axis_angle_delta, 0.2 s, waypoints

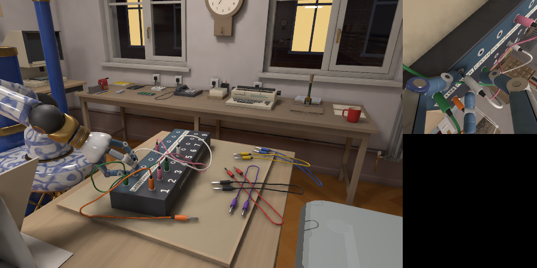R 465 0 106, 52 57 -64, 45 45 77, 33, tips 0 -27 146, 20 11 147, -20 12 147. Base. Camera 983 -508 478, -45 81 -36, 87 49 1

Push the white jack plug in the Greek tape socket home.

position: 0.1 0.1 2.5; rotation: -0.91 0.39 0.11 3.1; gripper: 3.3; thumb: 0.0 0.0 0.0; index: 0.0 0.0 0.0; middle: 0.0 0.0 0.0
base: 0.0 0.0 0.0
